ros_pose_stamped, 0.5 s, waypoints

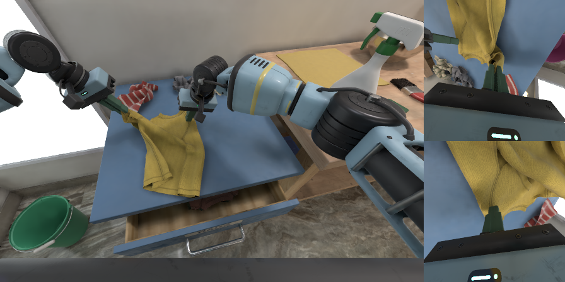R 634 81 161, 19 38 -90, -28 90 33, 0. L 588 271 238, 23 -37 -90, -11 91 -40, 4. Base. Head 0 52. Camera 207 0 571, 62 0 -79, 0 -100 0
right_pose: {position: {x: 0.6338, y: 0.0813, z: 0.1608}, orientation: {x: -0.120, y: 0.968, z: 0.183, w: 0.120}}
right_gripper: {position: 0.0000}
left_pose: {position: {x: 0.5880, y: 0.2709, z: 0.2383}, orientation: {x: -0.077, y: 0.972, z: -0.196, w: 0.102}}
left_gripper: {position: 0.0038}
base: {forward: 0.0000, left: 0.0000, turn_left: 0.000}
head: {pan: 0.000, tilt: 0.906}

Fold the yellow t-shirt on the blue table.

right_pose: {position: {x: 0.6361, y: 0.0835, z: 0.1567}, orientation: {x: -0.120, y: 0.968, z: 0.183, w: 0.121}}
left_pose: {position: {x: 0.5881, y: 0.2775, z: 0.2397}, orientation: {x: -0.134, y: 0.965, z: -0.207, w: 0.092}}
left_gripper: {position: 0.0060}
head: {pan: 0.000, tilt: 0.898}
